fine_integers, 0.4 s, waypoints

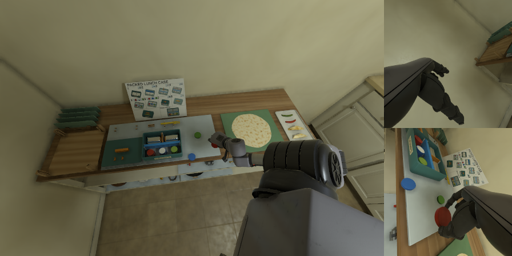R 225 -454 148, 0 -28 -96, 98 -20 6, 29, tips 15 17 124, 23 77 125, 5 45 62, -12 43 56, -28 40 51. L 385 237 296, 52 30 -80, -83 -7 -56, 96, tips 15 12 123, 26 -105 124, 5 -106 125, -16 -106 122, -40 -102 103. Base. Camera 191 -60 952, 23 -45 -86, -89 -46 0
22460,-45407,14823,22566,18358,-2629,2881,1452,1720,12449,2322,7719,12545,500,4482,6243,-1179,4301,5563,-2780,4039,5058,38542,23713,29593,-19215,16392,-2826,9600,1503,1198,12309,2592,-10543,12444,500,-10620,12530,-1612,-10633,12168,-3972,-10203,10318,0,0,0

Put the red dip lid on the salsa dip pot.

36854,-36738,15558,17597,22858,-1805,1356,1645,2854,12309,2233,6544,12370,500,4490,6244,-1160,4311,5565,-2749,4006,5084,38577,23791,29624,-19210,16383,-2818,9600,1502,1196,12309,2592,-10543,12444,500,-10619,12530,-1612,-10633,12168,-3972,-10203,10318,14,6,0
